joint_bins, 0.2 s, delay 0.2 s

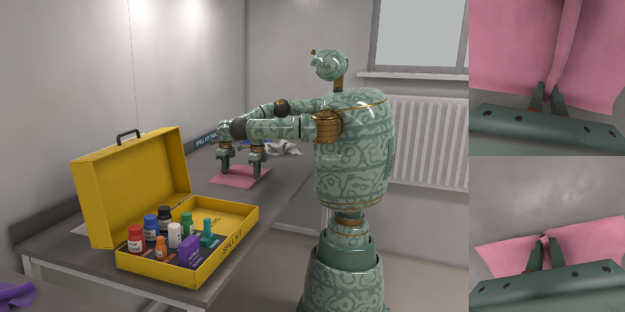R joints 99 -12 -124 38 -86 82 -158, 594 23 15, 1 1 -100, -1 -100 -1, 15. L joints 97 15 -106 101 110 -89 114, 429 22 14, 0 0 -100, 1 -100 0, 15. Torso joints 287. Base. Camera -253 1681 667, 41 -86 -30, -90 -43 -1

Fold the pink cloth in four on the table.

128 127 128 127 128 128 128 19 128 128 128 127 130 127 127 18 128 128 128 128
